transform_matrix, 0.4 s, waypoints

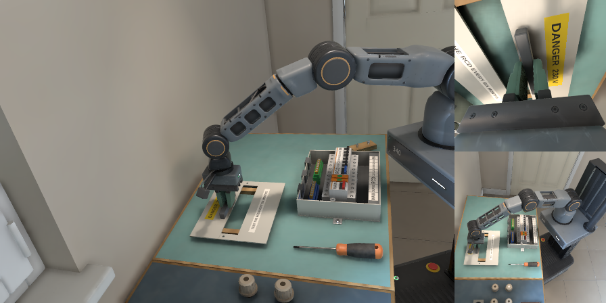R 657 -113 42, 0 0 -100, 87 -49 0, 13. Base. Camera 739 797 703, -10 -87 -49, -97 20 -16
matrix: 0.494 0.870 0.005 0.657 0.870 -0.494 0.001 -0.113 0.004 0.003 -1.000 0.042; gripper: 0.013
base: 0.000 0.000 0.000

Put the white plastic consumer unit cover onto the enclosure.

matrix: 0.486 0.874 0.002 0.550 0.874 -0.486 0.003 -0.106 0.003 0.000 -1.000 0.126; gripper: 0.000
